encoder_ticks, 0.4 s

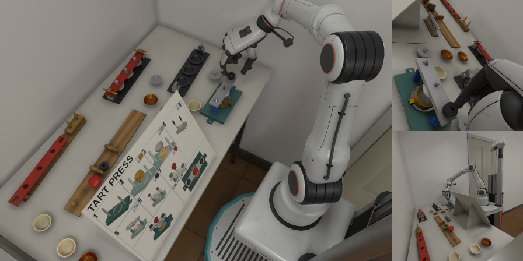R joints 51 16 101 15 85 -134, 471 -295 115, 0 1 -100, 74 68 1, 27, tips 22 35 177, 22 104 179, 9 62 105, -14 57 94, -30 55 84. Torso joints 455. Base. Camera 152 467 973, 29 -45 -84, -83 -56 2
2629,2229,3195,2223,3011,523,27,22,35,177,22,104,179,9,62,105,-14,57,94,-30,55,84,455,0,0,2048

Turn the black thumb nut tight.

2582,2212,3217,2249,2964,574,24,22,35,177,21,98,178,9,62,105,-14,57,94,-30,55,84,455,0,0,2047
